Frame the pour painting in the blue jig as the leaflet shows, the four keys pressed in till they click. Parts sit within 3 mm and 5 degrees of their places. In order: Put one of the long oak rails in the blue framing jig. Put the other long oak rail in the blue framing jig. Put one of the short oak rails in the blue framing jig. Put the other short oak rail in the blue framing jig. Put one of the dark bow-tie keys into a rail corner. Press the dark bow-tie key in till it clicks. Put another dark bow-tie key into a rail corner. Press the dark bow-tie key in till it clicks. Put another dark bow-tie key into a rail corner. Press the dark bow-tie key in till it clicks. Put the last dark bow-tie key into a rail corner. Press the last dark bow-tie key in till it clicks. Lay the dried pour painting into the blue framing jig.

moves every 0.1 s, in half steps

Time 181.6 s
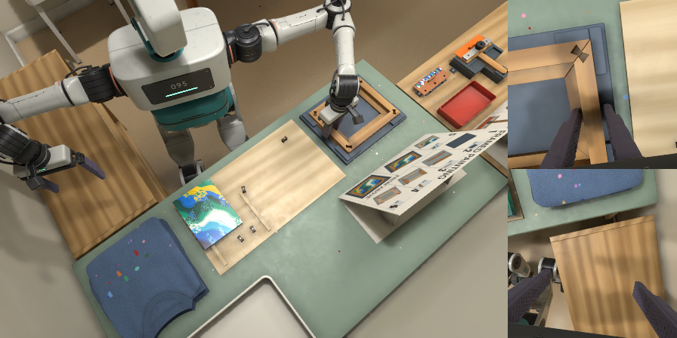C568 R359706328500600500404500473128e303672366 L559748385501600500420501440036e561683460

L500492500
L498470499
L487448490501500503493
L467440465
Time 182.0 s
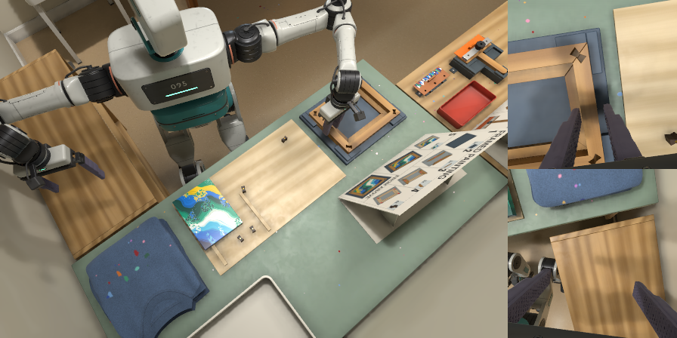C568 R359706329500600500404500473128e303672366 L557740383499600500420500440036e562683459

L447448438500498500500
L431474422
L423494412500498500500
L419500407500496500500
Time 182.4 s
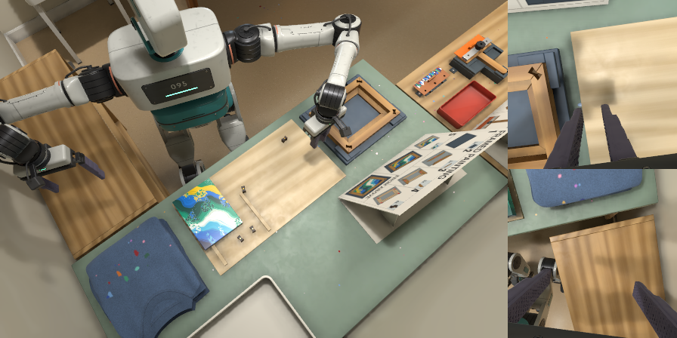C568 R359706328500600500404500473128e303672366 L542735365500600500421500439029e566682438

L418500409e496494382
L418502409500498500500e486492383
L421500408499498502500e474492383
L420500410497498501500e466492389
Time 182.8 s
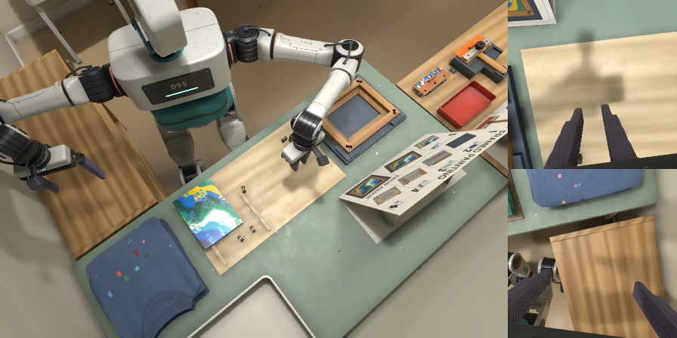C568 R359706328500600500404500473128e303673366 L524735345500600501422501437029e563681411

L420500410497496501500
L419500407
L419500407497498501500
L421500408498498499500
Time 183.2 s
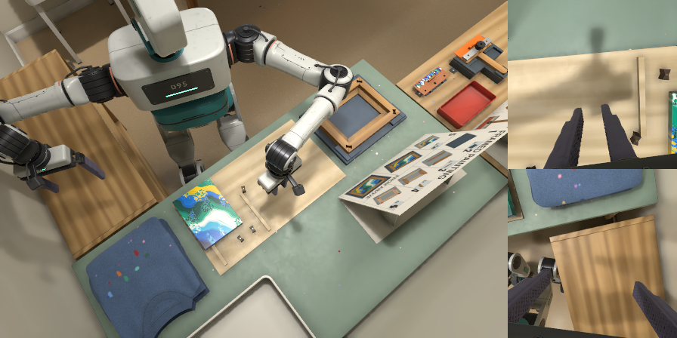C568 R359706328500600500404500473128e303673366 L506735325500600501423501436029e551680388

L421500408498498499500
L421500408497498501500
L421500408497498501500
L421500408497498501500
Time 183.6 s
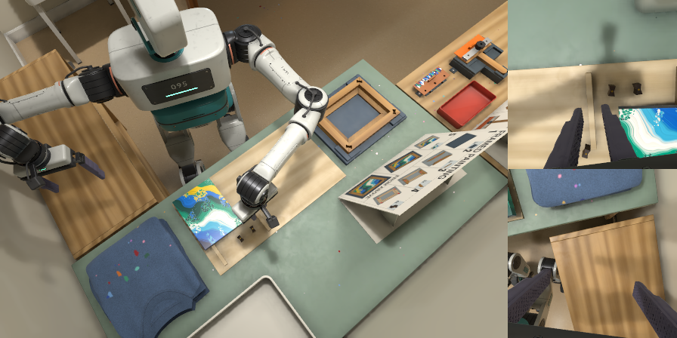C568 R359706328500600500404500473128e303673366 L488735305500600502425501434029e532678369

L425504413497498501500
L439514424496498500500
L456524442496498500500
L477532469
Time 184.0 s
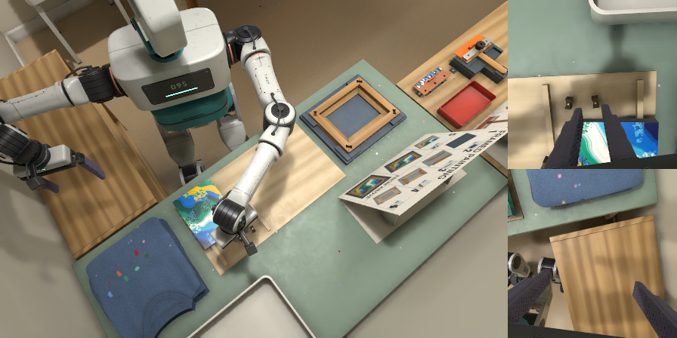C568 R359706328500600500404500473128e303673366 L476738291500600501426501433029e509678358

L495530490
L503516495
hold
hold
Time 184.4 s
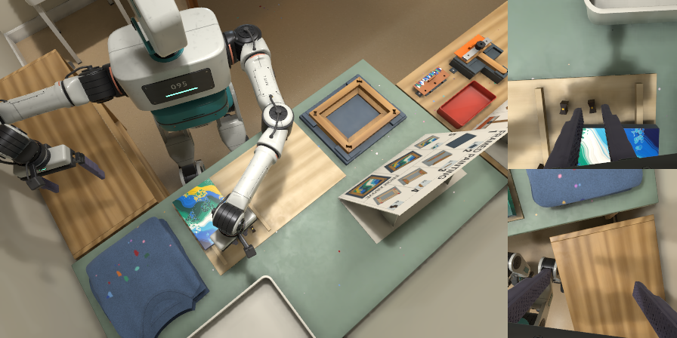C568 R359706328500600500404500473128e303673366 L476741290500600500426500433029e508680358

L502502501
hold
hold
L500518500500498500500
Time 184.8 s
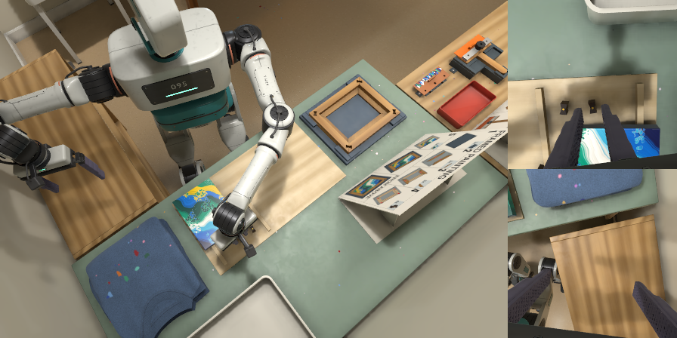C568 R359706328500600500404500473128e303673366 L476742290500600500426500433029e509680358

L500534500
L500538500500498500500
L499530502500498500500
L499520502
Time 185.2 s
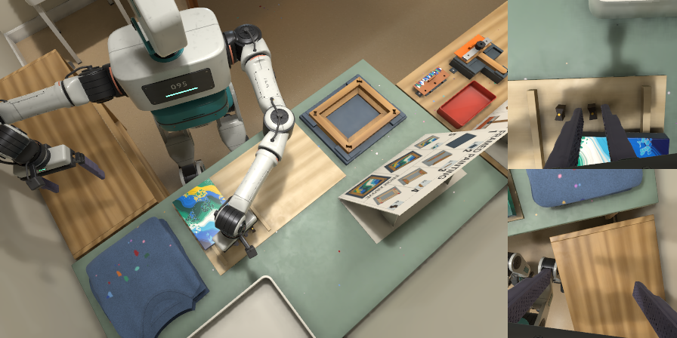C568 R359706328500600500404500473128e303673366 L476749291500600500427500432029e509684358

L500510500
hold
hold
L500500500500500500471
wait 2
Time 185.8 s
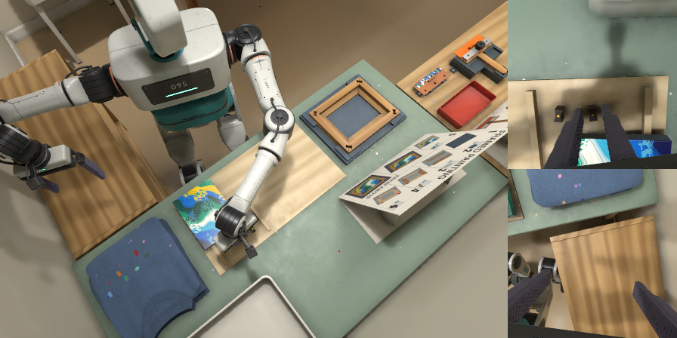C568 R359706328500600500404500473128e303673366 L476750290500600500427500432029e509685358

hold
hold
hold
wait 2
L500476500
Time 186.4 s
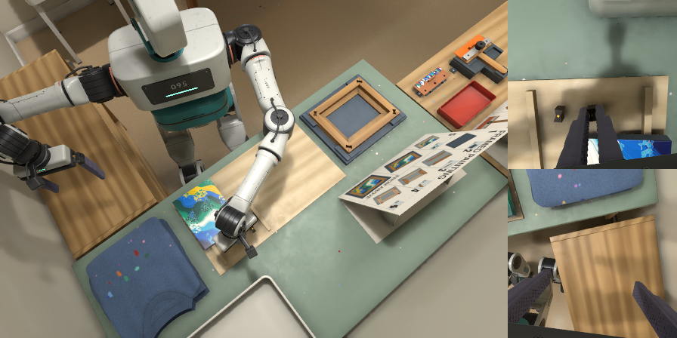C568 R359706328500600500404500473128e303673366 L476750291500600500427500432012e509685358

L502448501
L513422510500498500500
L530416524500494500500
L557442545502488501500
